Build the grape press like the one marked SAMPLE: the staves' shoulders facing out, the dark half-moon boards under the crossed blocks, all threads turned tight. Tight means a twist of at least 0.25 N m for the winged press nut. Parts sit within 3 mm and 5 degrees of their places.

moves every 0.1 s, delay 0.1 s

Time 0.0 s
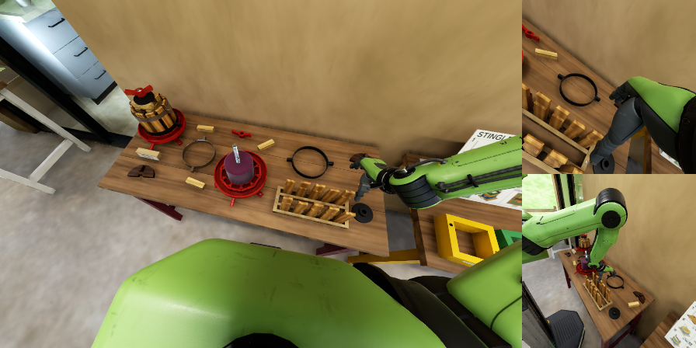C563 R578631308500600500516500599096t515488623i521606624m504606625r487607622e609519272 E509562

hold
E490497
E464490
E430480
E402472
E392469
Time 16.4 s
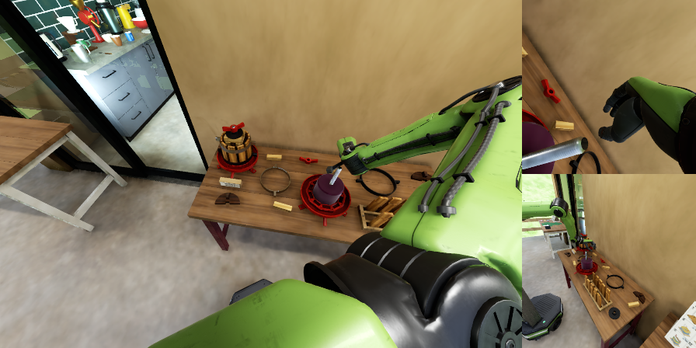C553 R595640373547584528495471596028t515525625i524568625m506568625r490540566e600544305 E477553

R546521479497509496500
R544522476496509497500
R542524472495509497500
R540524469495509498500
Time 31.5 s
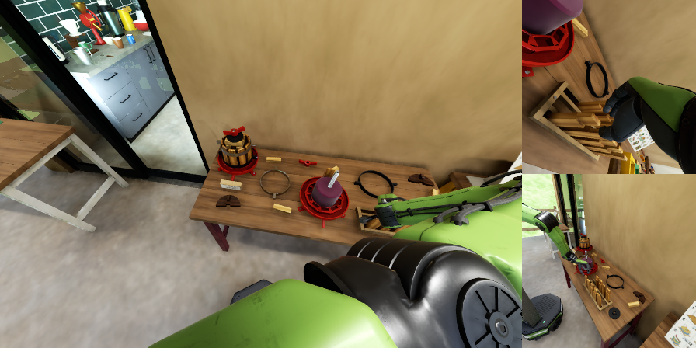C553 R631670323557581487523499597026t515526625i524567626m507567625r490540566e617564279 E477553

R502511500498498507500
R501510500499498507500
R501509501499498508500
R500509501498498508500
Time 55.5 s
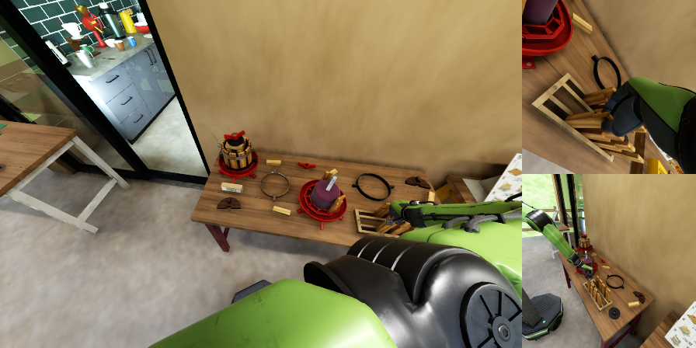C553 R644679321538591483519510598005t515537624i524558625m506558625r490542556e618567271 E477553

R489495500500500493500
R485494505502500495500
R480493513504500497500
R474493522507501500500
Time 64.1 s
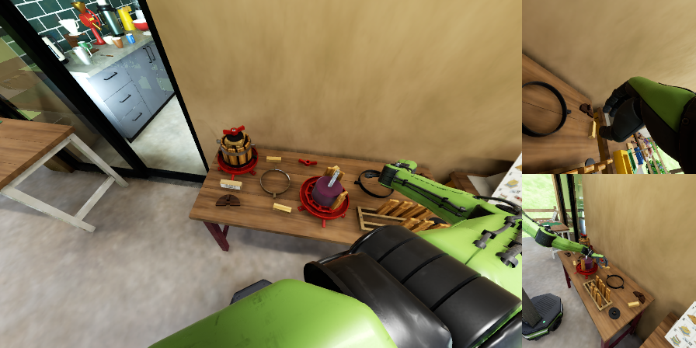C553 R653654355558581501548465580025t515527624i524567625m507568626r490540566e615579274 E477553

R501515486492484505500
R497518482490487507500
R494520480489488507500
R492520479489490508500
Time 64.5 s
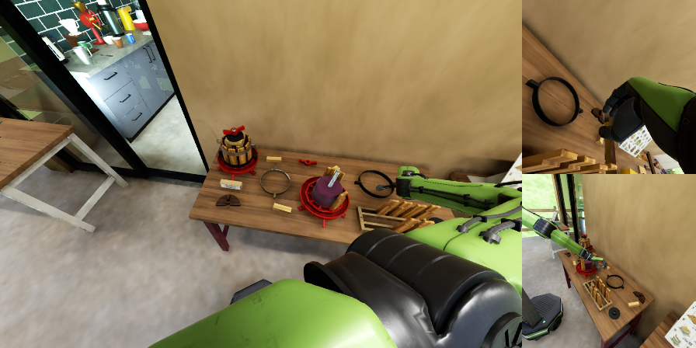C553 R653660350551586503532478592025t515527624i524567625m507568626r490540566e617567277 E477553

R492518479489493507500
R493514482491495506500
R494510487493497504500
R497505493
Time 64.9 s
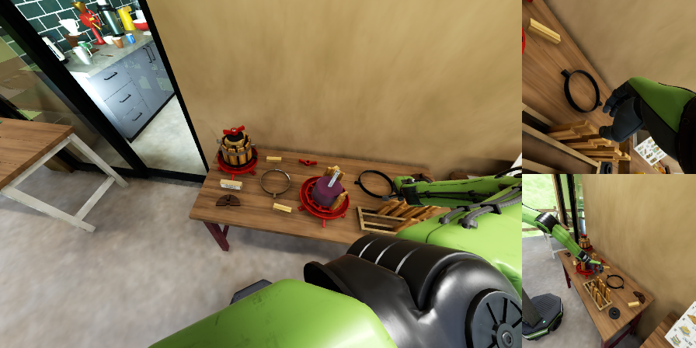C553 R649667342543590495523494597025t515527624i524567625m507568626r490540566e616563281 E477553

R499502497
hold
hold
R501502500500498503500
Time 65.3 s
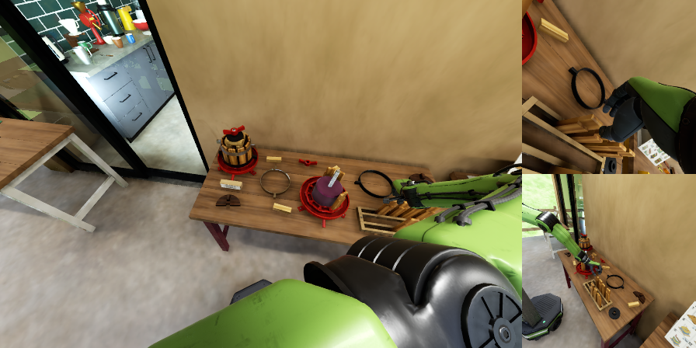C553 R649668340542590494523496597025t515527624i524567625m507568626r490540566e616563281 E477553

R501504500500497505500
R502506499501497504500
R501506499502497503500
R500508500502498502500
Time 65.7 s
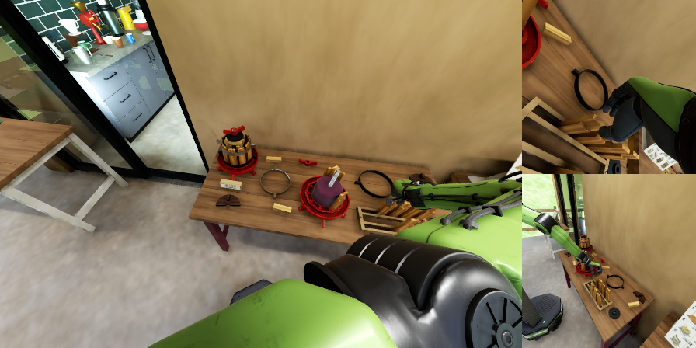C553 R649670340538592496520496598025t515527624i524567625m507568626r490540566e617567275 E477553

R500508500503498501500
R500510500
R499511499503499500500
R500512500
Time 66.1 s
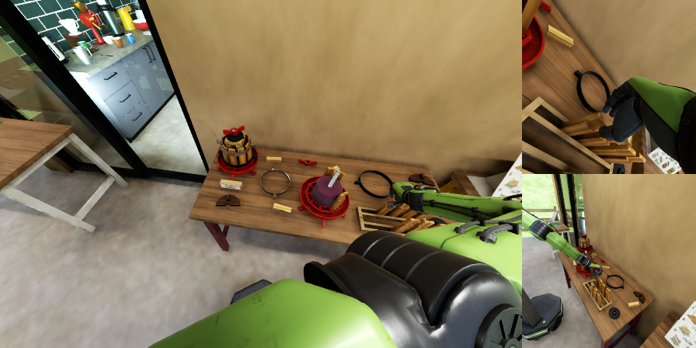C553 R649673340537593500517494598025t515527624i524567625m507568626r490540566e617575269 E477553

R499510500502499500500
R499507500
R500503501
hold
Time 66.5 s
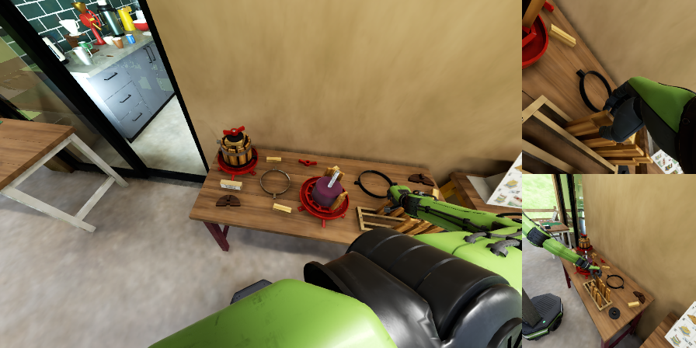C553 R649678340537593502516491598025t515527624i524567625m507568626r490540566e616582265 E477553

Rt500504500i499496500m500495500
Rt500505500i499495500m500494500
Rt500505500i500495500m500494500
Rt500504500i500495500m500494500
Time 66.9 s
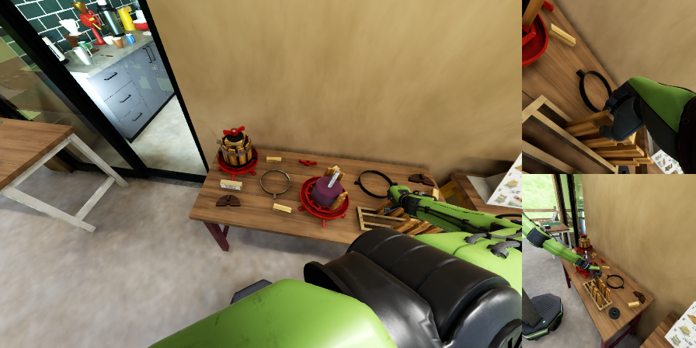C553 R649678340537593502516491598018t515530624i523563625m507563626r490540566e616583265 E477553

Rt500504500i500495500m500494500
Rt500504500i500495500m500494500
Rt500504500i500495500m500494499
Rt500501500i500495500m500498499
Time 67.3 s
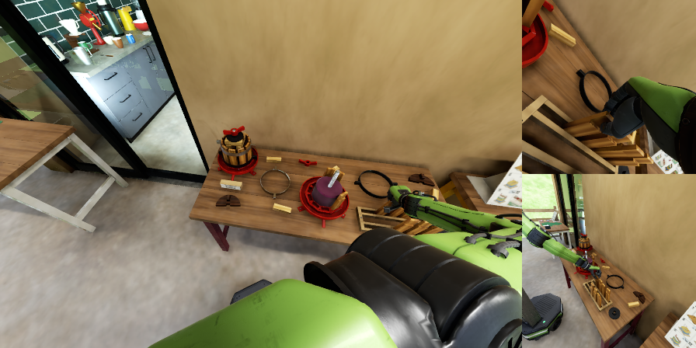C553 R649678340537593502516491598008t515534625i524558626m507557626r490540566e616583265 E477553

Rt500502499i500499499m499498499
Rt500507498i499498499m499496499r500500499
Rt501512496i499497498m499495498r500500497
Rt501513496i499495498m500494497
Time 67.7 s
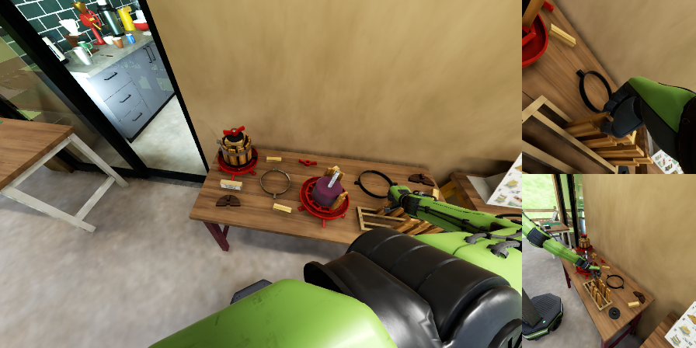C553 R649678340537593502516491598007t515534625i524556625m506556626r490540566e616583265 E477553

Rr500500497
Ri499494498m500494497r500500497
hold
Rr500500497
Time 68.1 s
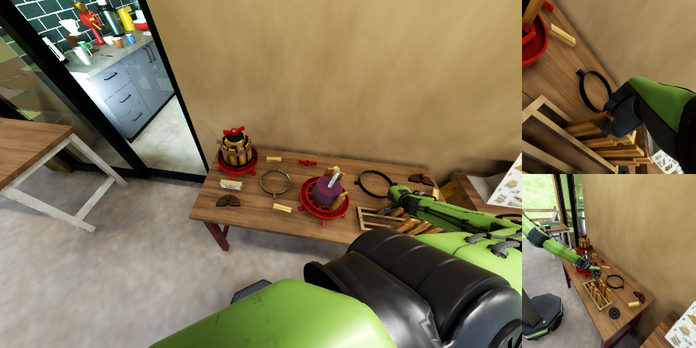C553 R649678340537593502516491598005t515535624i524556625m507555626r490540561e616583265 E477553

hold
R499499500r500501497
R499497500
R500495500
R500495500r500501498e501495501
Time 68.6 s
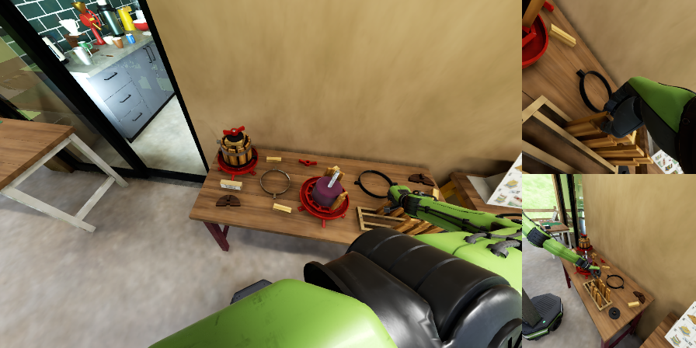C553 R649677340536593502516491598005t515535624i524556625m507555626r490541558e616581266 E477553

hold
hold
hold
hold
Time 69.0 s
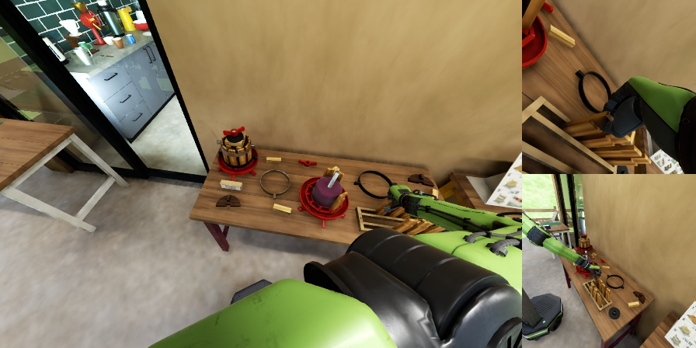C553 R649677340536593502516491598005t515535624i524556625m507555626r490542556e616581266 E477553

R500493501499500500500
R501486502
R501483503498501500500
R498485504498501500500
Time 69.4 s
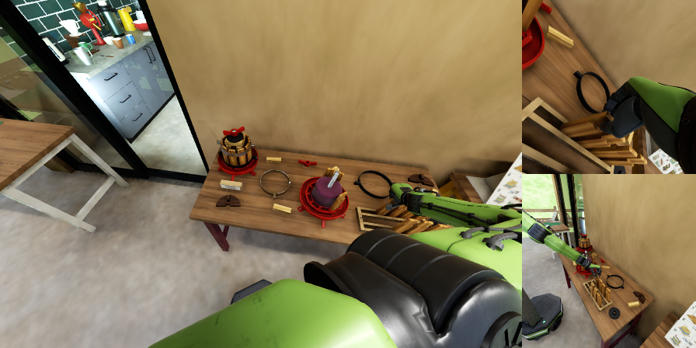C553 R650673341537593500517493598005t515535624i524556625m507555626r490542556e617575269 E477553

R492488507498500496500
R485490509499500492500
R476490507500500488500
R469490504499500486500
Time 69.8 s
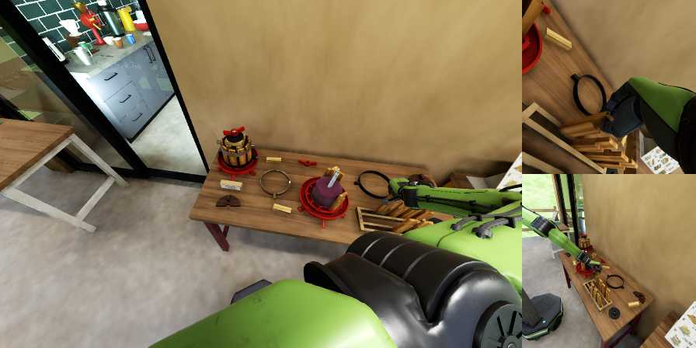C553 R644669344545589499517492598005t515535624i524556625m507555626r490542556e617569274 E477553

R461492496498500487500
R455494489497500489500
R450496483496501492500
R448496479495501495500
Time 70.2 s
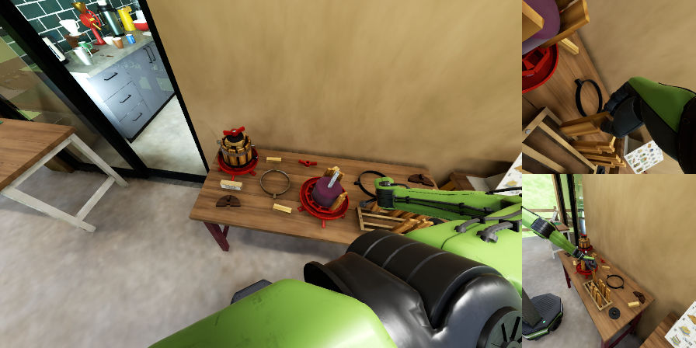C553 R627666340559581496515493599005t515535624i524556625m507555626r490542556e617574271 E477553

R447496478495500498500
R447494479496500501500
R447493481497500503500
R446491484498499506500
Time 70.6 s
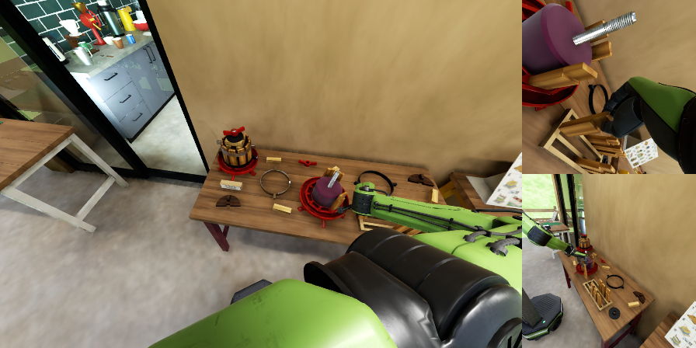C553 R606663332559580492515499599005t515535624i524556625m507555626r490542556e616583265 E477553

R446490491500498509500
R448489499503498511500
R454491509506499513500
R463493516507500513500
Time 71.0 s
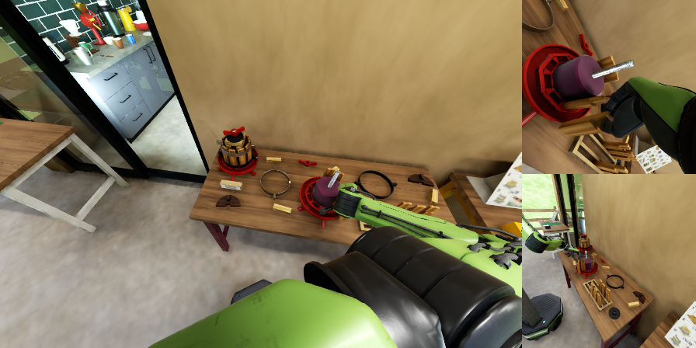C553 R584659331547588496513497599005t515535624i524556625m507555626r490542556e612594261 E477553

R477497519507501511500
R488499517506502508500
R496500510
R498500504
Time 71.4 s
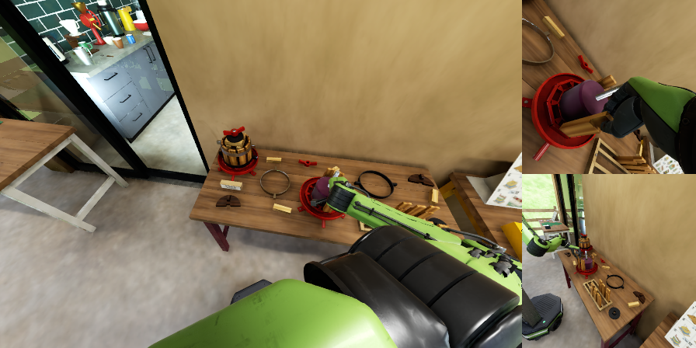C553 R577658338537593503516491598005t515535624i524556625m507555626r490542556e608600261 E477553

hold
hold
hold
hold
R500501503500499499500
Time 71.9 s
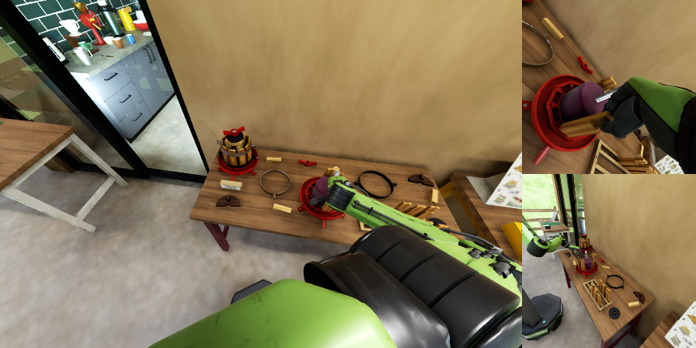C553 R577658338537593503516491598005t515535624i524556625m507555626r490542556e608600261 E477553

R500503505499498499500
R500505507499497499500
R500504506499498499500
R500502504
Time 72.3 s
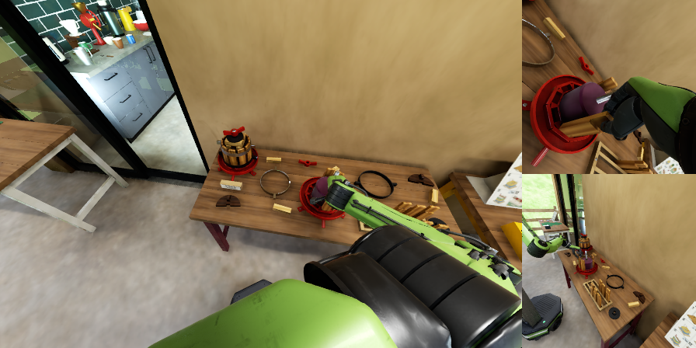C553 R577660340538593503513492599005t515535624i524556625m507555626r490542556e606603261 E477553

R500501501
R500500500500499500500
hold
hold
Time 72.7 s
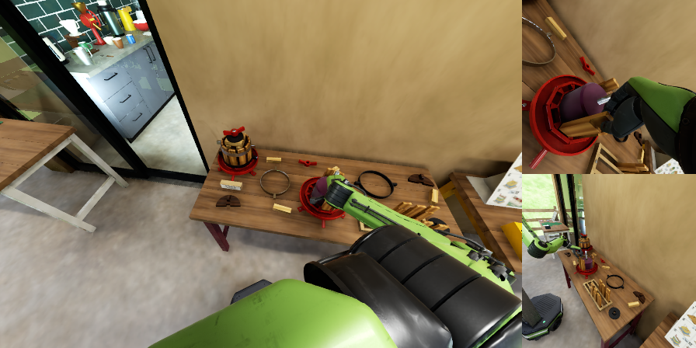C553 R577660341538592503512492599005t515535624i524556625m507555626r490542556e606603261 E477553

hold
hold
R499501500
R499506500e499508500
R500510500e500511500
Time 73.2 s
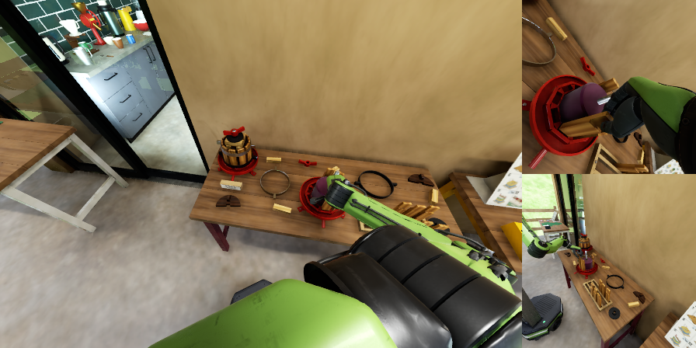C553 R577660341538593503512492599005t515535624i524556625m507555626r490542556e606604261 E477553

R500508500e500510500
hold
hold
hold
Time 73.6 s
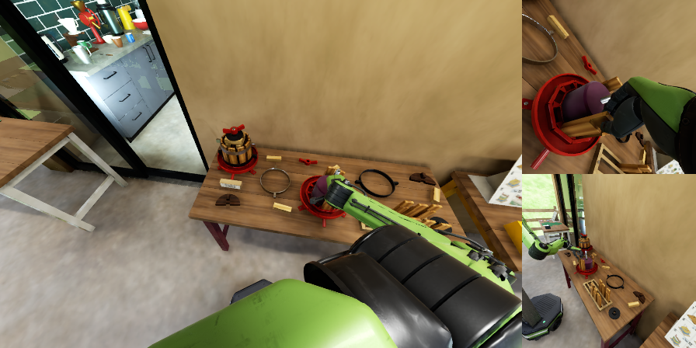C553 R577660341538592503512492599005t515535624i524556625m507555626r490542556e606603261 E477553

R500506499499500500500
R500511500499500501500t501509497i499496498m499496498r500501500
R500510500499500501500t500503499i500499499m500499499
Rt500499500i500501500m500501500r500499500
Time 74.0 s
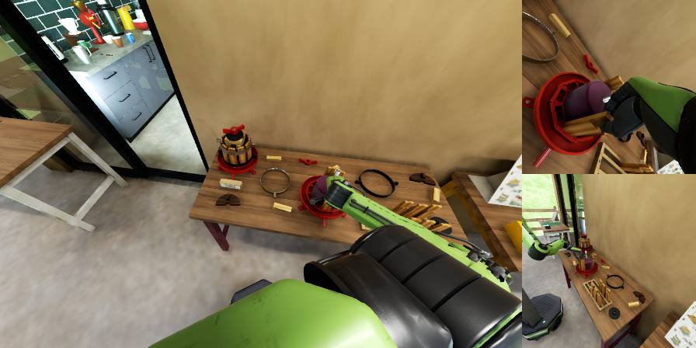C553 R577663341537593501512494599006t515535624i524556625m507555626r490543556e604605260 E477553

Rt500498500i500502500m500502500r500499500
Rt500497500i500503500m500503500
Rt500496500i500504500m500504500
Rt500492500i500509500m500510500r500499504
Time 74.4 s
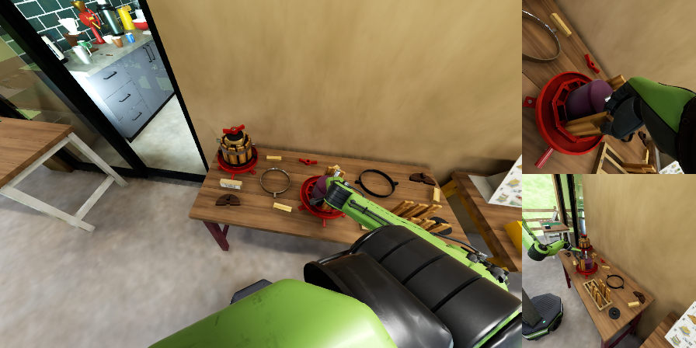C553 R577663341537593501512494599011t515532624i524559625m507558625r490542556e604606260 E477553

Rt500495500r500499505
Rr500500507
Rr500499506
hold
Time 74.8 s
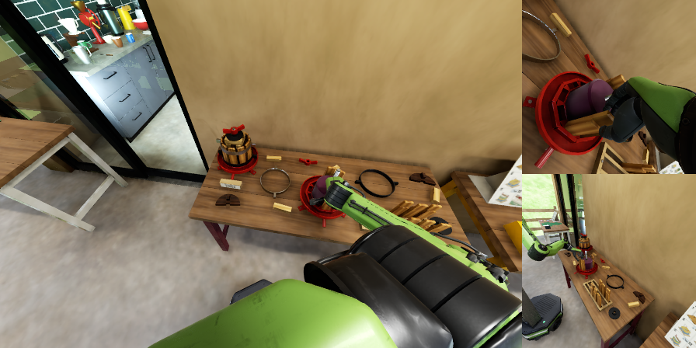C553 R577664341537593501512494599025t515527624i524567625m507567625r490541562e604606260 E477553

Rr500499503
hold
hold
hold
